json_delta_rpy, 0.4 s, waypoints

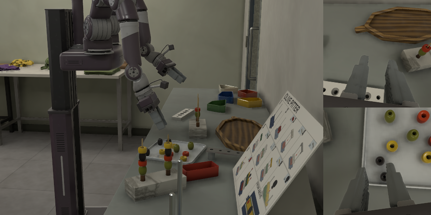R 329 -489 942, 47 -8 -88, -18 -98 0, 29. L 427 -104 1050, 74 -35 -57, -44 -90 -1, 28. Base. Camera 310 -1877 1347, 1 97 -24, 100 -1 0

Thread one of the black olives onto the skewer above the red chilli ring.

{"right": {"position": {"x": -4.0, "y": -7.8, "z": -38.6}, "rotation": {"roll": -0.5, "pitch": 0.2, "yaw": -1.2}}, "left": {"position": {"x": 0.6, "y": 0.5, "z": -0.3}}, "base": {"forward": 0.1, "left": 0.0, "turn_left": 0.0}}
